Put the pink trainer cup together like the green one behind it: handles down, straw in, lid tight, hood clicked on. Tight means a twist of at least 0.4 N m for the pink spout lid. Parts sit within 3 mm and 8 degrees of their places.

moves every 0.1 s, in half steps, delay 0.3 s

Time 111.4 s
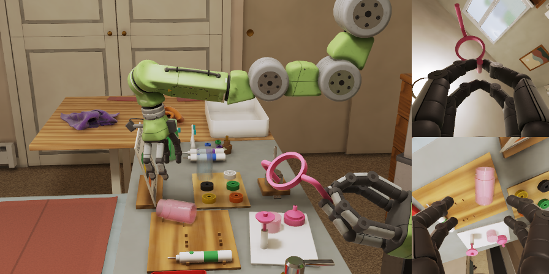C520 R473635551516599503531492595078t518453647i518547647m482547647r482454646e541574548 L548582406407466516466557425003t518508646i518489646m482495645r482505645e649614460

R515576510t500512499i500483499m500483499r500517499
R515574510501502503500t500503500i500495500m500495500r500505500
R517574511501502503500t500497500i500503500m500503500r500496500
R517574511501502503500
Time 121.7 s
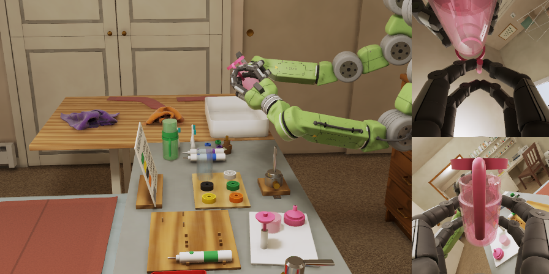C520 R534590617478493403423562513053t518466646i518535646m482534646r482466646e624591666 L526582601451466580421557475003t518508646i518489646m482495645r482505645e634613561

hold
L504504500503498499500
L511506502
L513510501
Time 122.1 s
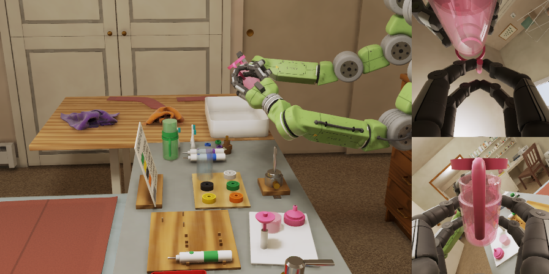C520 R534591617478493403423563513053t518466646i518535646m482534646r482466646e624591666 L526582601450466580421557475003t518508646i518489646m482495645r482505645e634613561

L513510499
L507508500
L503504502
L503502507
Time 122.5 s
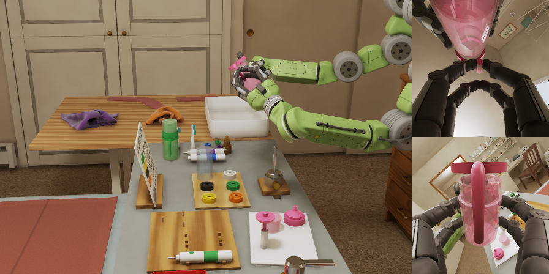C520 R534591617478493403423563513053t518466646i518535646m482534646r482466646e624591666 L528584601450465579422557475003t518508646i518489646m482495645r482505645e636613562

L503500507497502501500
L502498504492506502500
L499496497488510504500
L496494495486512503500
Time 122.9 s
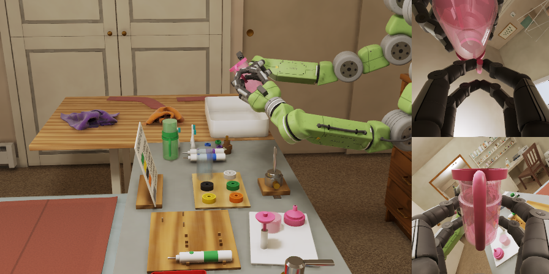C520 R534591617478493403423563513053t518466646i518535646m482534646r482466646e624591666 L528585602450465579422557475003t518508646i518489646m482495645r482505645e636613562

L495496492484512502500
L497498493484512502500
L500498493489510502500
L503500495493506500500
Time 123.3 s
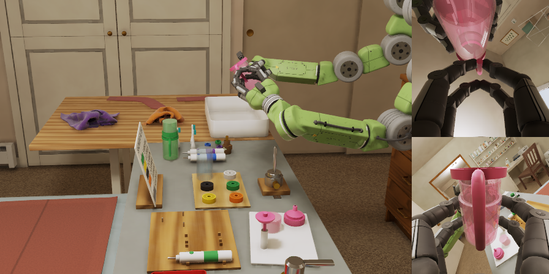C520 R534591617478493403423563513053t518466646i518535646m482534646r482466646e624591666 L527584601457473586419553476003t518508646i518489646m482495645r482505645e630612560

hold
hold
hold
L502502501
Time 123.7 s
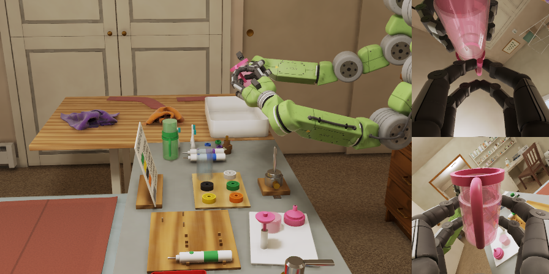C520 R534591617478493403423563513053t518466646i518535646m482534646r482466646e624591666 L527584600461477589417552477003t518508646i518489646m482495645r482505645e626611559

hold
L499498502
L495492504
L496490507504498500500
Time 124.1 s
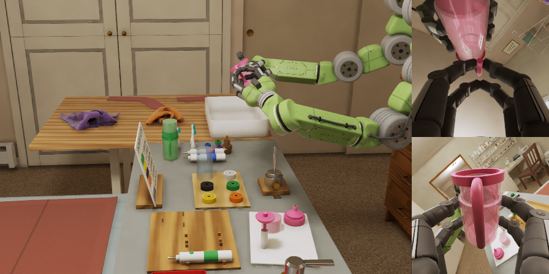C520 R534591617478493403423563513053t518466646i518535646m482534646r482466646e624591666 L527584600461477589417552477003t518508646i518489646m482495645r482505645e626611559

L500492504507494500500
L503498502516488498500
L507504500521482497500
L507508500519482496500
